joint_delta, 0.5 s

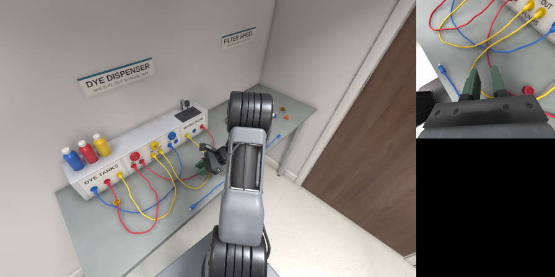R joints 45 41 115 61 61 18, 421 -153 81, 40 68 -61, 90 -43 11, 24. Torso joints 515. Base. Camera 5 117 747, 57 -43 -70, -60 -80 0

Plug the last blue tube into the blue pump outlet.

R486556487258595454500 B500500500
